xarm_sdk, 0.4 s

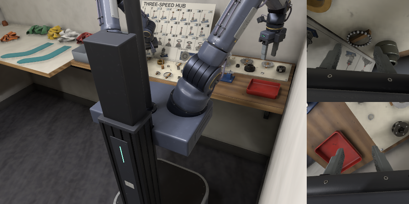R 473 -369 978, 0 0 -100, 84 -54 0, 53. L 461 301 885, 36 36 -86, -71 71 0, 62. Base. Camera -661 -476 1501, 67 46 -58, 51 -86 -9
right.set_servo_cartesian([473.1, -369.1, 977.7, -179.9, 0.0, 57.4])
right.set_gripper_position(409)
left.set_servo_cartesian([461.0, 300.9, 885.0, 180.0, 30.3, -134.8])
left.set_gripper_position(479)
base.move(0.0, 0.0, 0.0)

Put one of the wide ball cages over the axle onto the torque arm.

right.set_servo_cartesian([473.1, -368.9, 977.7, -179.9, 0.0, 57.4])
left.set_servo_cartesian([460.9, 301.3, 869.1, 180.0, 30.3, -134.8])
base.move(0.1, 0.0, 0.0)
